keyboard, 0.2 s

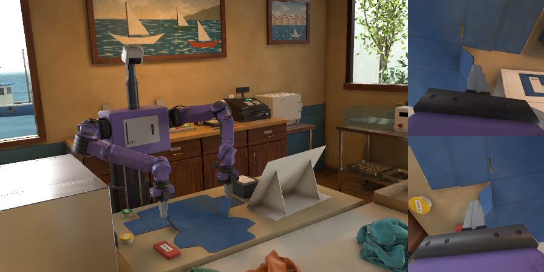R -204 646 1502, 0 100 0, 86 1 52, 0. L 87 645 1680, 1 100 1, 85 -1 52, 0. Base. Camera 726, -1 20 98, 100 5 0

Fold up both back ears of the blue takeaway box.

R> d23 f2 w15 L> a23 f1 s14
